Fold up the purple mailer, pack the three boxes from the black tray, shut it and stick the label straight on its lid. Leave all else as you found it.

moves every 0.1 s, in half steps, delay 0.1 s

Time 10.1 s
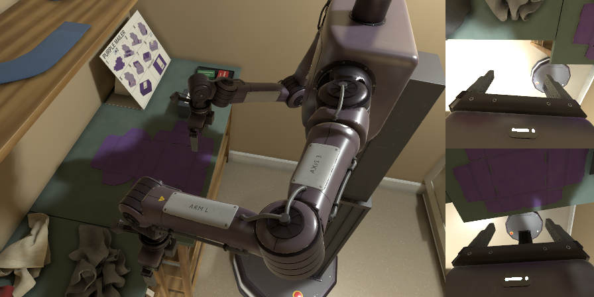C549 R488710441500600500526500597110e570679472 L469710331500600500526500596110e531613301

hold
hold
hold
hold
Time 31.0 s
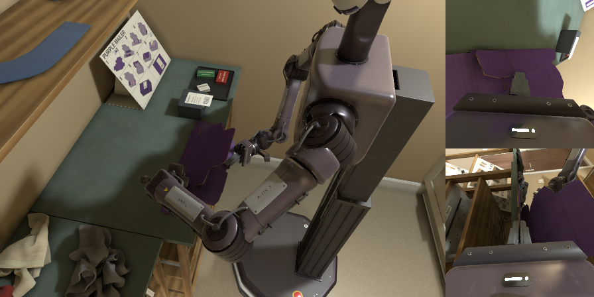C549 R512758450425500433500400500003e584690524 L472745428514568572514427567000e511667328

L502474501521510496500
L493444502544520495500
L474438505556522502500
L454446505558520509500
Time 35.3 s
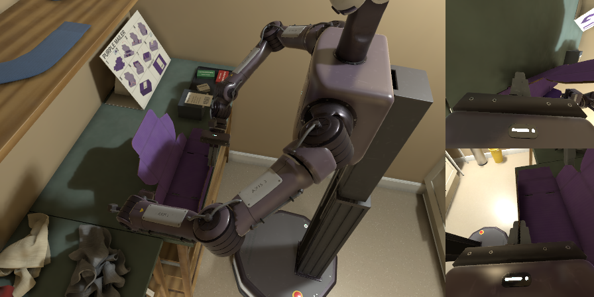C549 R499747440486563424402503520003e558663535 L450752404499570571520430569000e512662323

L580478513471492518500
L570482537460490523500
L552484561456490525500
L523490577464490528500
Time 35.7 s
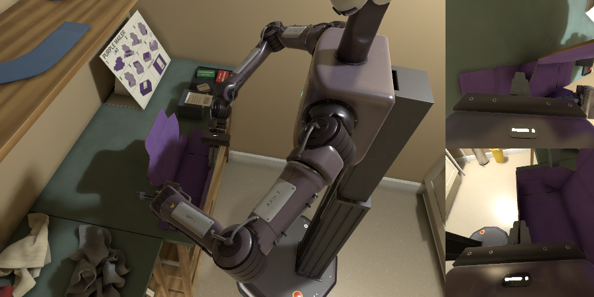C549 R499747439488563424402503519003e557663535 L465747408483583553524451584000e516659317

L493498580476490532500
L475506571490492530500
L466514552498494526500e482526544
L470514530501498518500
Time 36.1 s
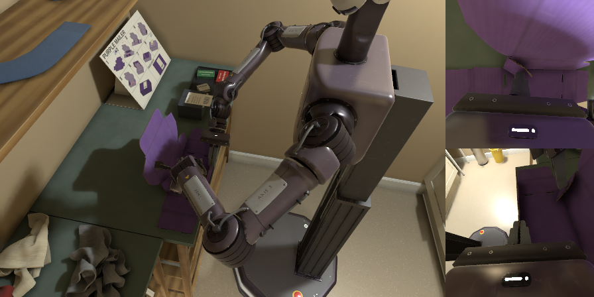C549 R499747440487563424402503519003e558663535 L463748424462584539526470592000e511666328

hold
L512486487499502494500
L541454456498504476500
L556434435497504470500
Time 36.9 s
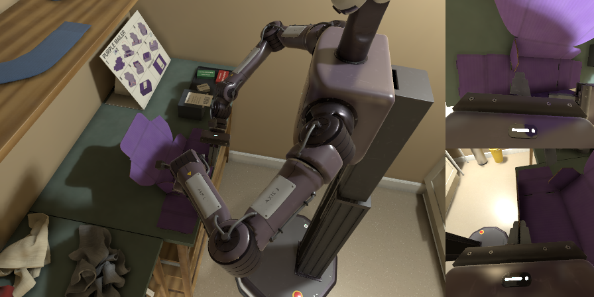C549 R499747439487563424402503520003e558663535 L476735409478590538523467592000e519654313

L600518433498504483500
L581538445498504486500
L547576468497502490500
L498576489
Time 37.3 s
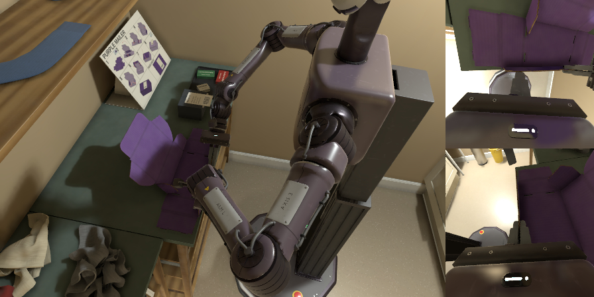C549 R499747439487563424402503520003e558663535 L494742396489592537522466592000e526651306

L457540508
L438506526501500498500
L442496541
L457496558e454524548
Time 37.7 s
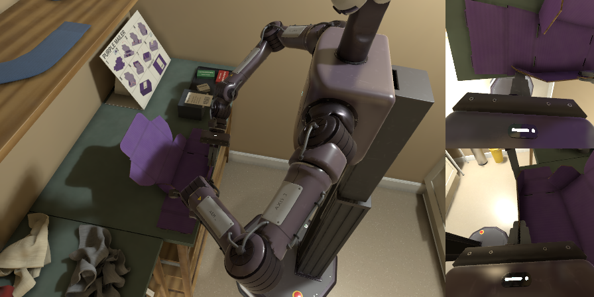C549 R498747439486563424402503520003e558663535 L485751399491593537521466592000e520657313

L479496569
L505496571
L530498567
L544498555
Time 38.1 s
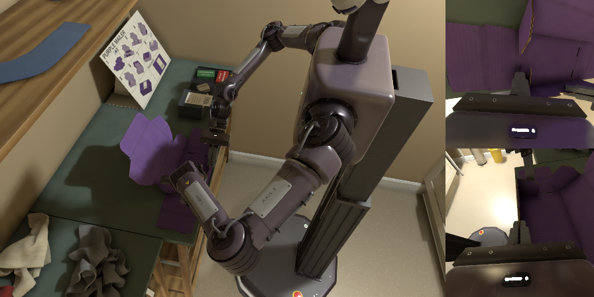C549 R498747440486563424402503520003e558663535 L482750413491593536521466592000e513662322

L549500534
L541502516
L522502507
L493488490
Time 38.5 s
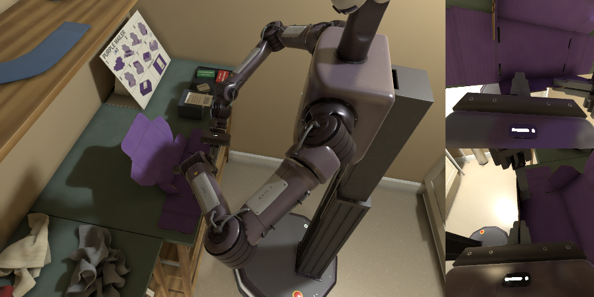C549 R500747440488563423402503518003e558663535 L490750420491593536521466592000e513665324

L457466468
L432444457494500505530e486458489
L434434461482498511500e473462510
L437438478468494516500
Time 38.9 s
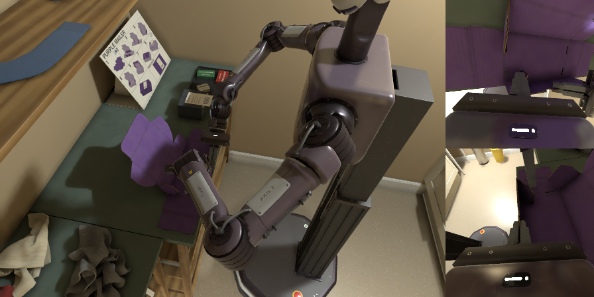C549 R499747439487563424402503519003e557663535 L480742414488594533522470593000e510658322

L432454494453492522500
L443470502459494522500e437484595
L472484504479498512500e465484554
hold
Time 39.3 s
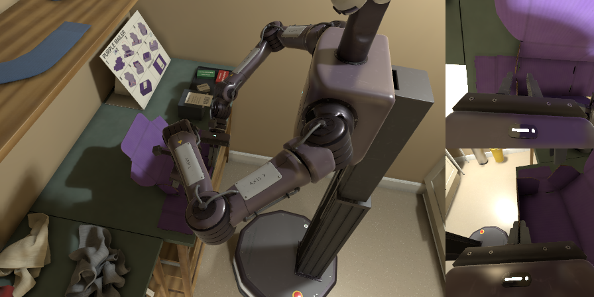C549 R499747440487563424402503519003e557663535 L467733412474596507520499598030e500654337

L502498497
hold
hold
L489526504497498490496
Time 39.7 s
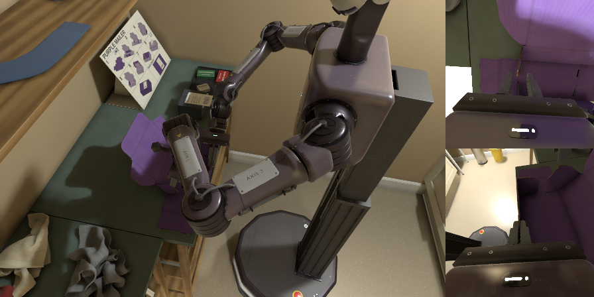C549 R499747439487564424402503520003e558663535 L467733412474596506520500598030e500654337

L481552506496498482500
L484558505496498485500
L489554504
L493554502
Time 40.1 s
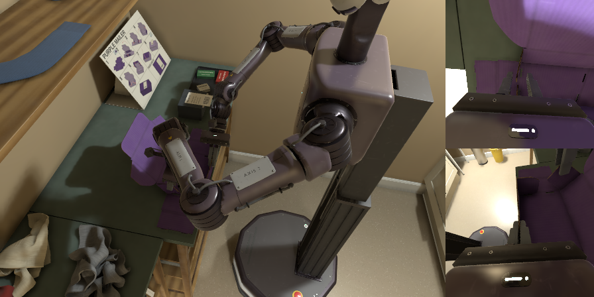C549 R499747440487563424402503519003e558663535 L463743413484599503519500598026e498659344

L494550501500500500474
L497530500
L500508503
hold
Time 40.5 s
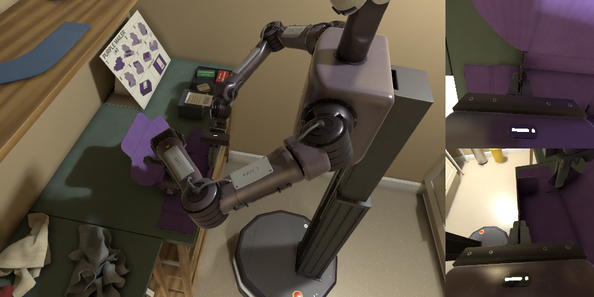C549 R499747439487563424402503519003e558663535 L462752414484599503519500598003e499661346

hold
L502500501
L503502502500500503500
L504504501504502515500
L508506499507502530500e515500464
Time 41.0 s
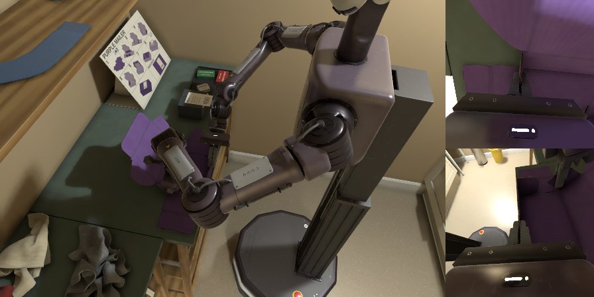C549 R499747440487563424402503520003e558663535 L462752414481598503518500598002e500662344

L510506497507500538500
L510506497507500538500
L508506499507500538500
L508506499507500538500
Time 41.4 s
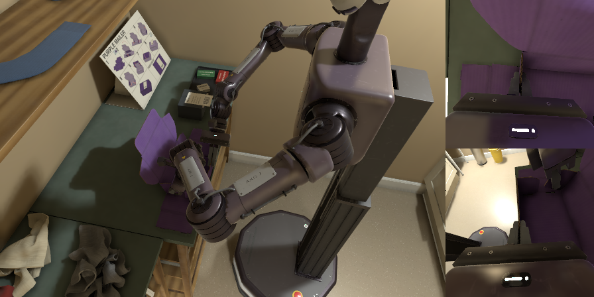C549 R499747440487563424402503520003e558663535 L464753414455589509519500598002e504663335

L508506499507500538500
L508506499506502535500e488482506
L505510496503502520500
L503514500500500507500
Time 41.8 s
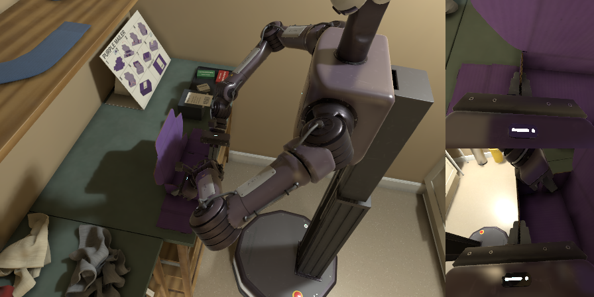C549 R499747440487564424402503520003e558663535 L465755414433573513519499598002e503660334

L501516498
hold
hold
R501498498501498498521
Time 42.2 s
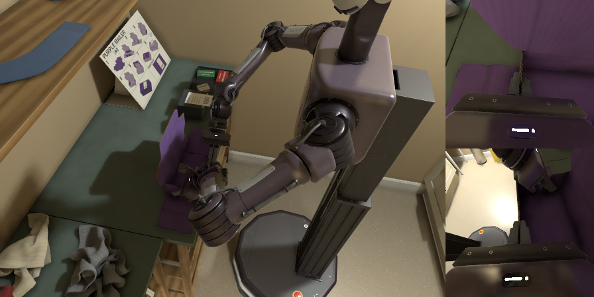C549 R499747440486564424402503520003e558663535 L465755414432573513519499598002e503660335

hold
hold
hold
R500500500
hold
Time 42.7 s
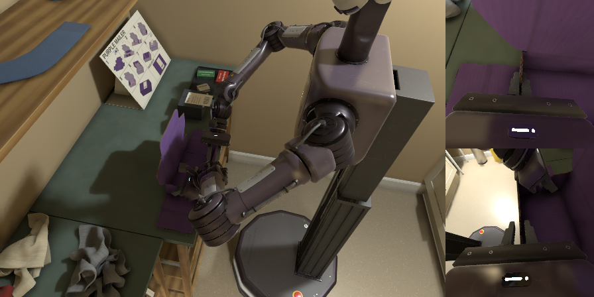C549 R499747439487564424402503519024e557663535 L465755414432573512518500598002e503661335

R503482520
R508450556500500503500
R506438582500508497476
R499450592496524482500
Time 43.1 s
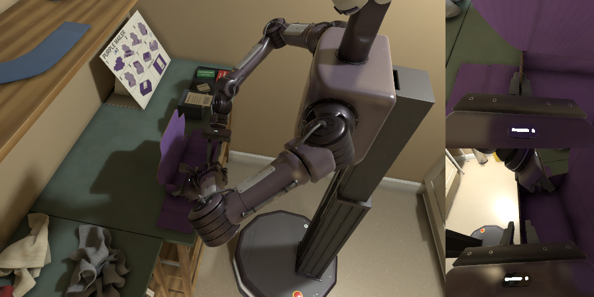C549 R500740448486564425402502520024e564657541 L465755414432573513518500598002e503661335

R490470587492536467500
R483484580493542460500
R479490574491546458500
R479492572491546458500e520486510
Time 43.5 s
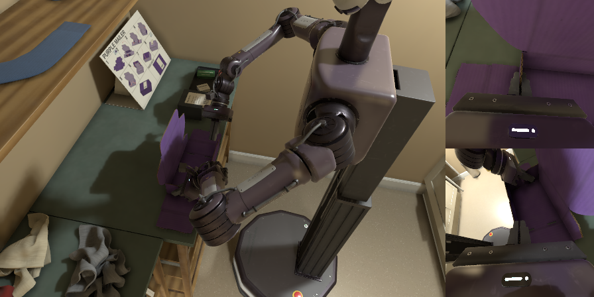C549 R498734466481565426415527546000e573653546 L465755414432573513518500598002e503661335

R471496568491546458500
R458500559492548461500
R444510545490550463500
R426518532491552466500
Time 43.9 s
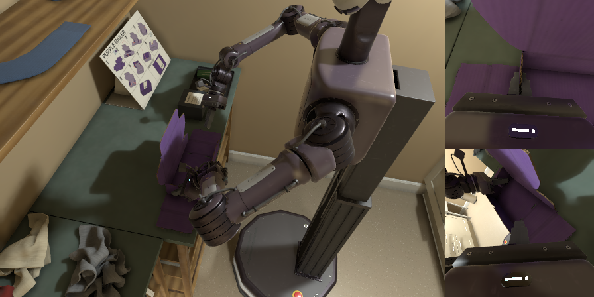C549 R490734481474566430449553568000e573653546 L465755414432573512518500598002e503661335

R412524521492554467500
R409528515492554467500
R419542495492544474500
R441566466491528486500e442544451
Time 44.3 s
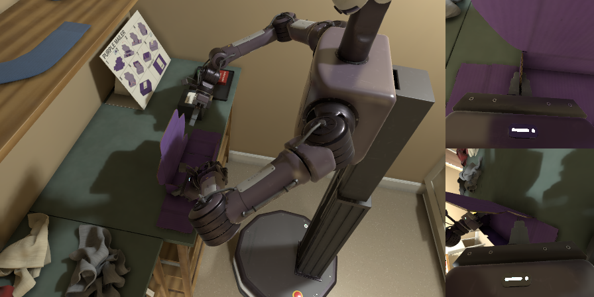C549 R471740486465569437493565575000e563660539 L465755414432573512518500598002e503661335

R485562454493514492500
R535530466501506498500
R564506471516504499500
R566500459531506498500
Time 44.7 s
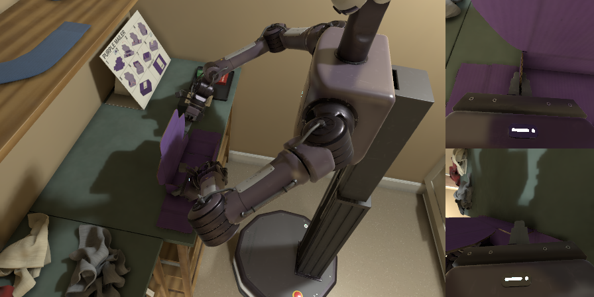C549 R472750478462570440505567574000e564664538 L465755414432573513518500598002e503661335

R548500439542506497500
R528500426547508498500 L501516496500500500500
R499498424541510506500e443510462
R473498430531508516500
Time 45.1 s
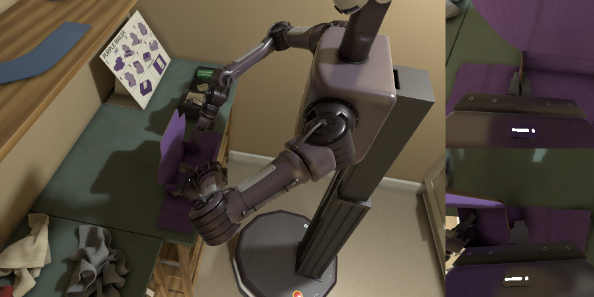C549 R480749465460585466511541591000e559665535 L465755414432573513519500598002e503660335

R458500443519506522500
R452500461512506521500
R463500480505504516500
R482498491
